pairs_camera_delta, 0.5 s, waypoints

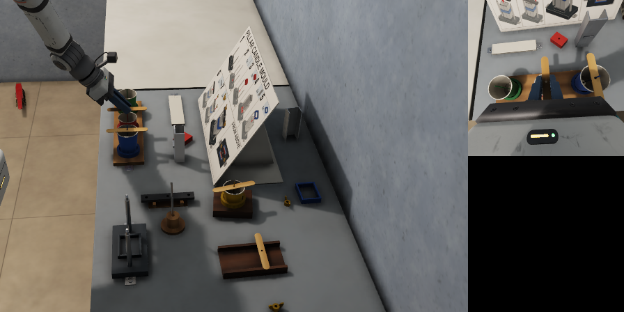R -310 -141 1641, 59 57 57, 14 62 -77, 15. Base. Camera 1821, 6 -78 -62

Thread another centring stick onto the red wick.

position x=-3 y=+4 z=+7 rotation rx=+0.2 ry=-0.2 rz=+0.0 grip=-15 | base forward=+0 left=+0 turn_left=+0.0
